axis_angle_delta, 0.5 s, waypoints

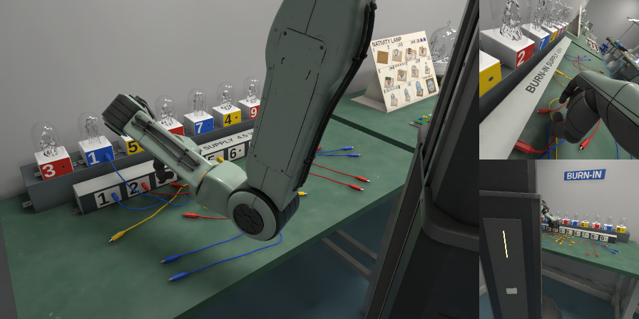R 454 -206 53, 13 -8 -99, -55 -83 0, 12, tips 22 34 129, 24 79 130, 8 52 89, -13 49 80. Base. Camera 9 427 554, 34 -79 -51, -92 -39 0

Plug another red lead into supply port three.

position: 0.5 -0.4 -1.0; rotation: -0.18 -0.34 0.92 9.5; gripper: 1.2; thumb: 0.0 0.0 0.0; index: 0.0 0.0 0.0; middle: 0.0 0.0 0.0; ring: 0.0 -0.1 0.0
base: 0.0 0.0 0.0
